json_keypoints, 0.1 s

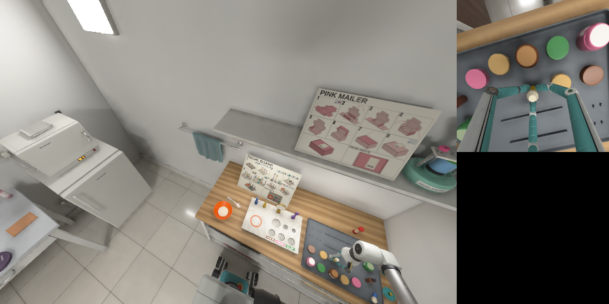R 409 -539 20, 0 0 -100, 77 64 0, 13, tips 0 -13 199, 11 7 199, -12 7 199. Base. Camera 53 16 1163, 62 25 -74, 36 -93 -1
{"arm": {"points": [409.7, -539.1, 139.8, 396.7, -549.9, 19.8, 422.2, -528.7, 19.7], "thumb": [0.0, -12.5, 199.2], "index": [10.8, 6.5, 199.3], "middle": [-11.9, 7.0, 199.5]}, "base": [0.0, 0.0, 0.000]}

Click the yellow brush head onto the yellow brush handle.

{"arm": {"points": [409.7, -539.2, 139.8, 401.7, -545.7, 19.8, 417.1, -532.9, 19.7], "thumb": [0.0, -1.6, 195.4], "index": [-1.2, -0.5, 194.3], "middle": [2.1, -1.0, 193.5]}, "base": [0.0, 0.1, 0.000]}
